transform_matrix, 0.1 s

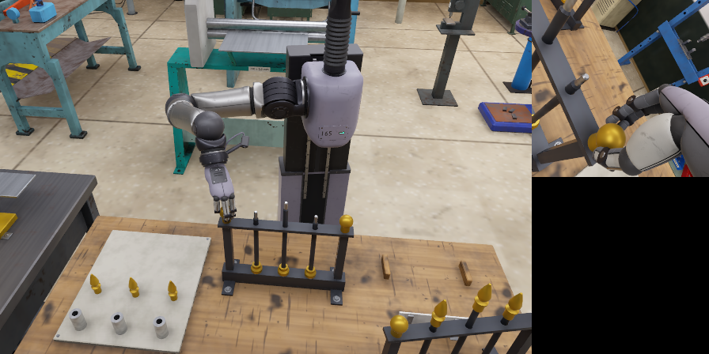R 437 -314 230, 0 0 -100, 98 20 0, 26, tips 12 16 105, 20 53 106, 5 57 106, -8 34 55. Base. Camera 1177 -276 906, -79 6 -61, 7 100 0
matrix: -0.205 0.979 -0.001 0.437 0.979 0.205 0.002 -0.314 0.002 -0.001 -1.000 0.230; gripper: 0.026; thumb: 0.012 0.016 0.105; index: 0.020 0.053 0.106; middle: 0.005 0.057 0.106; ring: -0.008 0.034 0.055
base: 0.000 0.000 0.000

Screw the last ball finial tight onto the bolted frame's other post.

matrix: -0.136 0.991 -0.001 0.437 0.991 0.136 0.003 -0.315 0.003 -0.001 -1.000 0.230; gripper: 0.009; thumb: 0.014 0.031 0.102; index: 0.019 0.046 0.104; middle: 0.005 0.048 0.103; ring: -0.008 0.034 0.053
